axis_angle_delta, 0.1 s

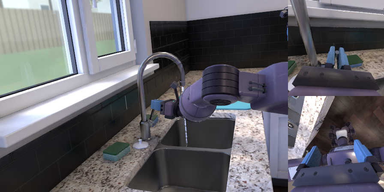R 457 45 1276, 0 0 -100, 0 -100 0, 94. L 732 584 1049, 83 55 10, 56 -82 -13, 11. Camera -259 1038 1358, 90 -37 -24, -40 -91 -10

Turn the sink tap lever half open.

right position: 0.0 0.0 0.0
left gripper: 0.0
